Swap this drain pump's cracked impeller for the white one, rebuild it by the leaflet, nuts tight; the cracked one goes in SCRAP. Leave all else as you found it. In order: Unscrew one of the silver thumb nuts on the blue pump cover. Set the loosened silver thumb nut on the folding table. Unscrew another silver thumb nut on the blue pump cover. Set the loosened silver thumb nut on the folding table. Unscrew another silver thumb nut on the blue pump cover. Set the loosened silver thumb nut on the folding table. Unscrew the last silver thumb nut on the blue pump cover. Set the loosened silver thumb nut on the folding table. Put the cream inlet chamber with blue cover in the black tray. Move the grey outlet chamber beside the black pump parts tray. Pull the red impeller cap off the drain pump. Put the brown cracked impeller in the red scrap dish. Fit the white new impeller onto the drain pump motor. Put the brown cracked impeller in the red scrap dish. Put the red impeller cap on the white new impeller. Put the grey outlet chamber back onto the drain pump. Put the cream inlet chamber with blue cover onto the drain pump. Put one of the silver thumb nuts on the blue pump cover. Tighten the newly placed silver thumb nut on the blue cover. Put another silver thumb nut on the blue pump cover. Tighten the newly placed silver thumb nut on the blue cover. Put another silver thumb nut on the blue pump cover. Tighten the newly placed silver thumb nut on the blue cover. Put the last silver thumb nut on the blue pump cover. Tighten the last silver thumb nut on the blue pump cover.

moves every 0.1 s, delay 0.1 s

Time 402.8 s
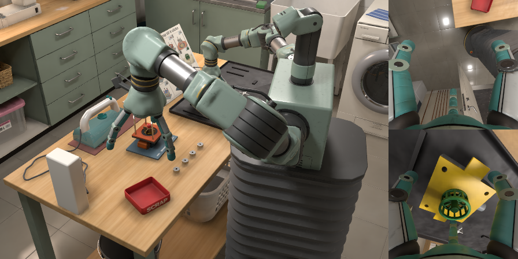C535 R523751694500600500543500590138t500423647i567538647m434538647e582669664 L474644453491599508517494598142t500582647i571459647m429459647e530603405

L488512482516483510500e510536470
L486514484519482510500e509541469
L484516487521481510500e507547469
L482516492524480509500e504553470
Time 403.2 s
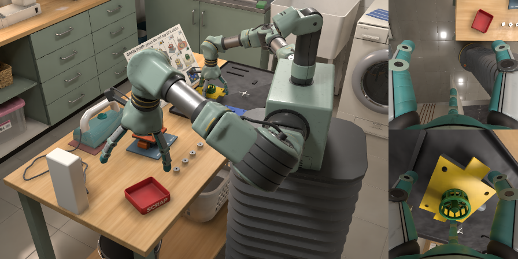C535 R523751694500600500543500590138t500423647i567538647m434538647e582669664 L469648448479595522500478597142t500582647i571459647m429459647e534614395

L481516498527480509500e500560472
L479515506530481508500e496563476
L479513515533482507500e492568480
L479509523536482504500e486570486
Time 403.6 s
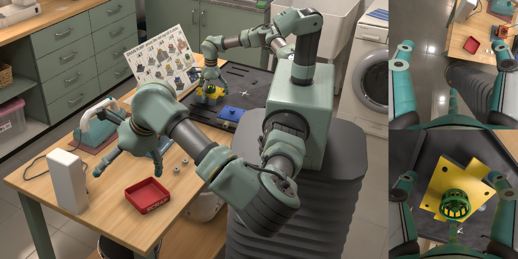C535 R523751693500600500543500590138t500423647i567538647m434538647e582669664 L462653448464583542484450585142t500582647i571459647m429459647e535631386

L481506531538483500500e480571492
L483502536539484495500e475569500
L486499540540485491500e470565506
L489497543540487486500e467562512
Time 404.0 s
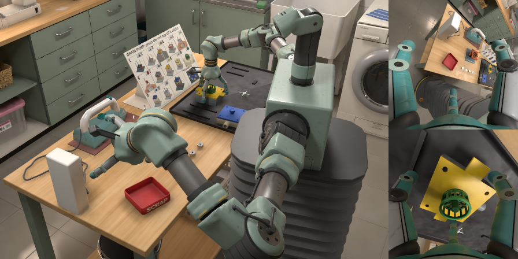C535 R523751693500600500543500590138t500423647i567538647m434538647e582669664 L456655458454562563471422555142t500582647i571459647m429459647e530653383

L493498547539489480500e464557518
L497505553535492473500e458552525
L502516558526495467500e452545532
L507528559515499463500e450535535
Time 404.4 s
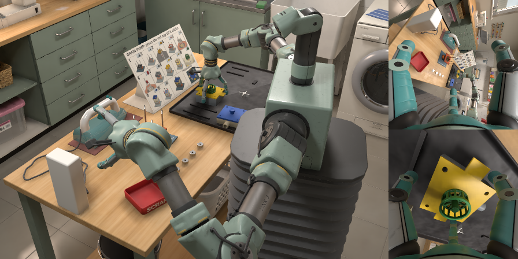C535 R523751693500600500543500590138t500423647i567538647m434538647e582669664 L453655473456543579448416517142t500582647i571459647m429459647e520671387

L513536558504502463500
L517538555496503464500
L522537552490503466500
L524534549486502468500e455494539
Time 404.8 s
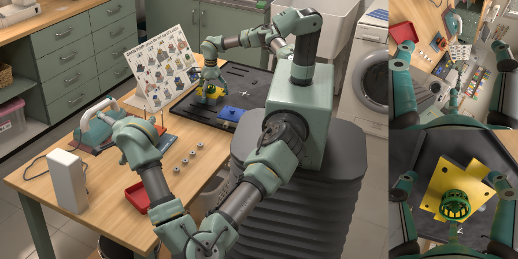C535 R522751694500600500543500590138t500423647i567538647m434538647e582669664 L457666491476552582420442513142t500582647i571459647m429459647e505680397

L526531545483501471500e457487540
L527528540480500475500e460480539
L527525534478498478500e463477539
L526522528476497481500e466473539
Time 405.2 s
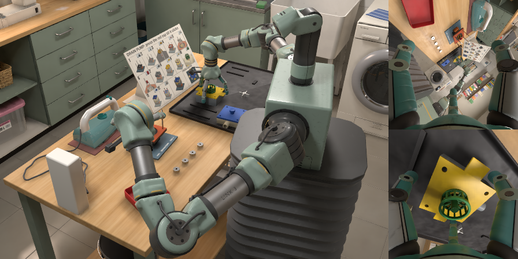C535 R523751694500600500543500590138t500423647i567538647m434538647e582669664 L465676505496570572406472522142t500582647i571459647m429459647e492677409

L524519522475495484500e469470540
L522517516474493488500e473467538
L519514511474492491500e476467537
L517512506474491494500e480466535
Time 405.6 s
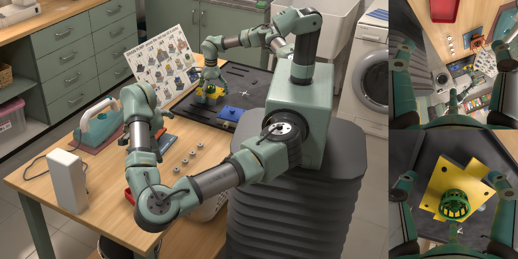C535 R523751694500600500543500590138t500423647i567538647m434538647e582668664 L472683512506586551402495521142t500582647i571459647m429459647e482668421

L514509503475490496500e484464531
L511506499477489498500
L509505497478489499500
L507503494480489501500e493470523
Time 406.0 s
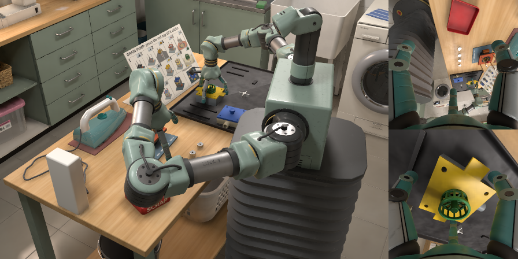C535 R523752694500600500543500590138t500423647i567538647m434538647e582669664 L476687513506596527401504511142t500582647i571459647m429459647e477658430

L506501494482490502500e494473521
L504500493485490503500e497474518
L503499493487491503500
L503499494490493502500
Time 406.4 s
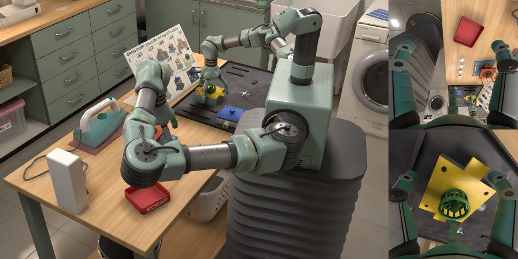C535 R523751694500600500543500590138t500423647i567538647m434538647e583669664 L478688511503600509400503499142t500582647i571459647m429459647e475649437

L502499495492495502500
L501498496495496501500
L501499497497498501500
hold
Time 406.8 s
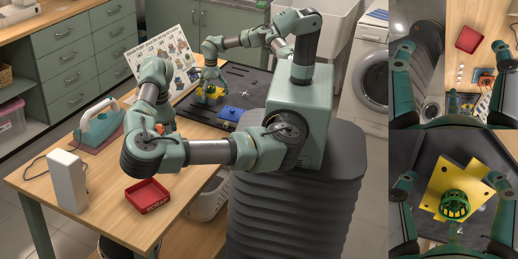C535 R523751694500600500543500590138t500423647i567538647m434538647e583669664 L478688509500600501400501493142t500582647i571459647m429459647e475645440

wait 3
L502499498
L502498497
hold
hold
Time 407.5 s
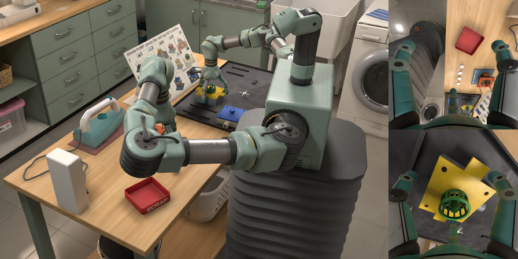C535 R523751694500600500543500590138t500423647i567538647m434538647e583669664 L478688509500600500400500492142t500582647i571459647m429459647e475644440

hold
L499495503
L496490510501500500500
L491481524502500499500
